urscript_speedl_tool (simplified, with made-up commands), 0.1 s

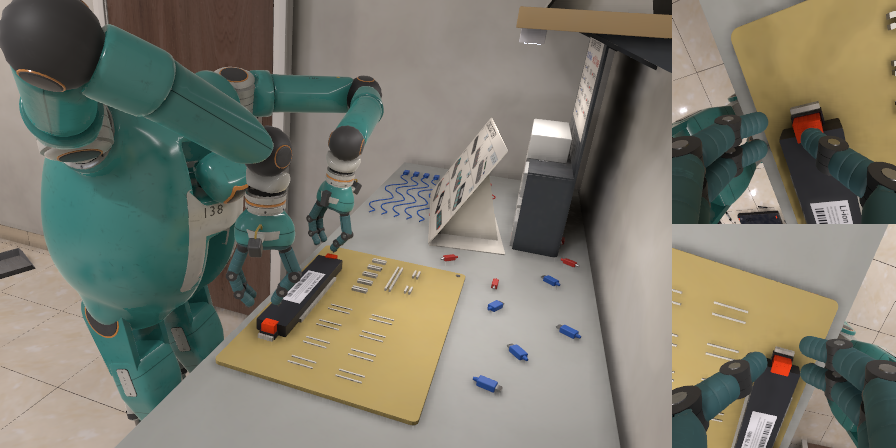R -91 430 723, -2 100 0, -100 -2 1, 24, tips 0 -21 146, 12 20 146, -12 20 147. L 10 488 1069, -12 99 10, 75 15 -65, 24, tips 0 21 145, 12 -20 146, -12 -20 146. Base. Camera 550, 2 38 92, 100 -6 0

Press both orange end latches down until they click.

right: speedl(in_tool([0.000, 0.000, 0.000, 0.00, 0.00, 0.00]), a=5)
right: rq_move(206)
right: set_thumb([0.000, 0.000, 0.000])
right: set_index([0.000, 0.000, 0.000])
right: set_middle([0.000, 0.000, 0.000])
left: speedl(in_tool([0.035, 0.002, -0.055, -0.14, 0.01, 0.00]), a=5)
left: rq_move(205)
left: set_thumb([0.000, 0.000, 0.000])
left: set_index([0.000, 0.000, 0.000])
left: set_middle([0.000, 0.000, 0.000])
set_base([0.000, 0.000, 0.00])
